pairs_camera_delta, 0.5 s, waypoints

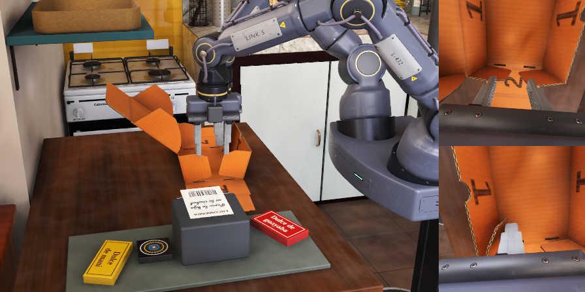R 1 -14 1403, 2 97 24, -99 6 -14, 0. L -16 7 1218, -1 93 37, 99 -4 14, 51. Base. Camera 540, -1 -93 -37

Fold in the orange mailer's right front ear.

R: position x=+14 y=+2 z=-6 rotation rx=-0.2 ry=+0.1 rz=-0.1 | L: position x=+2 y=+11 z=+4 rotation rx=-0.1 ry=+0.2 rz=-0.9 grip=+1 | base forward=+0 left=+0 turn_left=+0.0
